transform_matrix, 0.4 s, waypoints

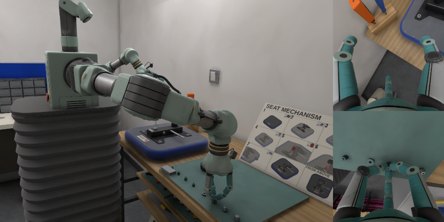R 371 -542 39, 0 0 -100, -26 -97 0, 6, tips 0 -11 146, 9 6 145, -9 5 146. L 536 304 266, 50 -30 -81, -51 -86 1, 142, tips 0 82 147, 71 -41 147, -71 -41 147. Base. Camera -96 -1061 479, 46 85 -24, 88 -47 3
right matrix: 0.967 -0.256 0.004 0.371 -0.256 -0.967 0.000 -0.542 0.003 -0.001 -1.000 0.039; gripper: 0.006; thumb: 0.000 -0.011 0.146; index: 0.009 0.006 0.145; middle: -0.009 0.005 0.146
left matrix: 0.703 -0.505 0.501 0.536 -0.403 -0.863 -0.305 0.304 0.587 0.012 -0.810 0.266; gripper: 0.142; thumb: 0.000 0.082 0.147; index: 0.071 -0.041 0.147; middle: -0.071 -0.041 0.147
base: 0.000 0.000 0.000

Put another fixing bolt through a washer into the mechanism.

right matrix: 0.953 -0.212 0.217 0.391 -0.205 -0.977 -0.054 -0.491 0.224 0.007 -0.975 0.078; gripper: 0.000; thumb: 0.000 -0.005 0.143; index: 0.002 0.001 0.140; middle: 0.000 -0.001 0.140
left matrix: 0.702 -0.505 0.502 0.536 -0.402 -0.863 -0.305 0.304 0.587 0.013 -0.809 0.266
